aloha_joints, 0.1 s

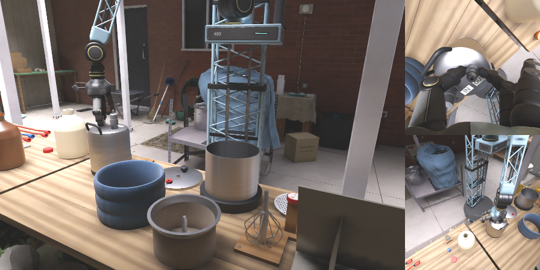R joints 42 64 -3 95 9 21 104, 542 -466 226, 0 0 -100, -91 -43 0, 24, tips 0 -26 175, 30 114 166, 0 21 177, -30 114 166. Torso joints 822. Camera 1492 297 507, -91 -29 -29, -31 95 1
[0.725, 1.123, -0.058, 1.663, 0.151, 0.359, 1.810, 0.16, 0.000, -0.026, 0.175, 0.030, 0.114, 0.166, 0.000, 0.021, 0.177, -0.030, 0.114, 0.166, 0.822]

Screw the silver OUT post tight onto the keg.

[0.652, 1.127, -0.152, 1.666, 0.383, 0.376, 2.132, 0.06, 0.000, -0.014, 0.172, 0.030, 0.109, 0.169, 0.000, 0.007, 0.172, -0.030, 0.107, 0.171, 0.822]
